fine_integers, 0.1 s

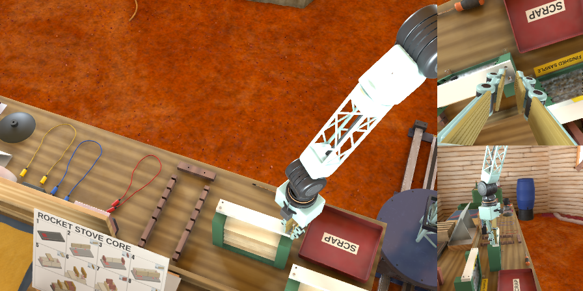R 584 555 236, 0 -1 -100, -88 47 -1, 20. Base. Camera 539 1312 1822, 20 -51 -84, -93 -36 0
58382,55482,23632,16110,-26924,135,1972,0,0,0

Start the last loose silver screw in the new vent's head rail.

58428,55186,25432,16387,-26852,187,5170,4,12,2
